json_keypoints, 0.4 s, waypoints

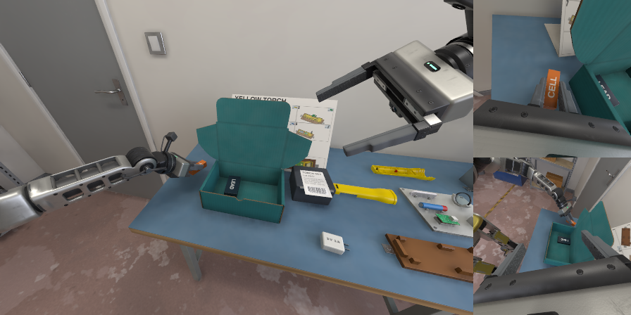R 406 -81 1144, -2 83 -55, 87 28 40, 110. L 555 278 864, 74 -34 -58, -42 -91 0, 23. Base. Camera 125 20 1243, 79 19 -58, 23 -97 0
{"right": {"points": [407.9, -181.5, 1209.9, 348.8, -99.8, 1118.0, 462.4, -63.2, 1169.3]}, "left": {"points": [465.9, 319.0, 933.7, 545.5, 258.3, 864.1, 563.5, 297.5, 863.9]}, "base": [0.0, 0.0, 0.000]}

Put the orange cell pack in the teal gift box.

{"right": {"points": [407.7, -181.5, 1210.0, 348.7, -99.8, 1118.0, 462.3, -63.2, 1169.4]}, "left": {"points": [410.3, 237.9, 1035.1, 490.9, 202.7, 951.6, 497.4, 235.8, 950.9]}, "base": [-0.2, 0.0, 0.000]}
